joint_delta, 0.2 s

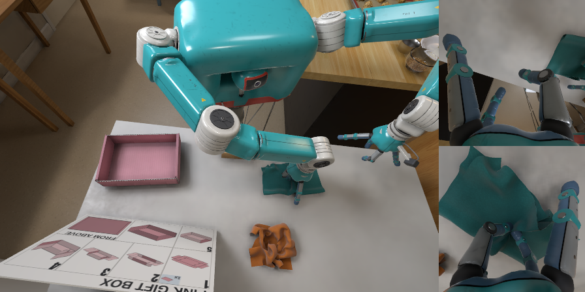R joints 98 0 -88 63 96 -75 1, 417 123 771, 0 0 -100, 17 98 0, 0, tips 0 -6 121, 91 0 113, 0 7 121, -88 0 115. L joints 117 85 -117 118 -73 68 5, 405 353 885, -1 0 -100, 76 -64 -1, 36, tips 0 25 123, 92 0 112, 0 -25 123, -96 0 109. Torso joints 335. Base. Camera 606 -216 1488, -45 13 -88, 20 98 5

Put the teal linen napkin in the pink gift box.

R499499500496501500497500t500511494i495500504m500483489r506500504 L500500500499500500499500t500500500i504500496m500500500r500500500 B500500500
